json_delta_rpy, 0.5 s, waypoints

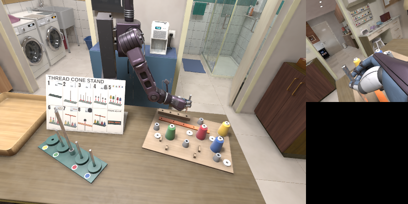R 315 -521 1007, 83 41 -38, 44 -90 1, 5, tips 13 31 105, 20 49 105, 5 47 105, -8 35 48, -18 35 44. Base. Camera -52 -1137 1516, 21 76 -61, 98 -21 7

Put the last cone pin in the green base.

{"arm": {"position": {"x": -22.7, "y": -28.8, "z": 21.8}, "rotation": {"roll": -0.6, "pitch": -0.2, "yaw": 0.4}, "grip": 0.00, "thumb": {"thumb_x": 0.0, "thumb_y": 8.2, "thumb_z": -2.3}, "index": {"index_x": -0.7, "index_y": -3.1, "index_z": -1.2}, "middle": {"middle_x": 0.4, "middle_y": -4.1, "middle_z": -2.0}, "ring": {"ring_x": -0.1, "ring_y": -0.3, "ring_z": 0.2}, "little": {"little_x": 0.2, "little_y": 0.0, "little_z": 0.0}}, "base": {"forward": 0.1, "left": 0.0, "turn_left": 0.0}}
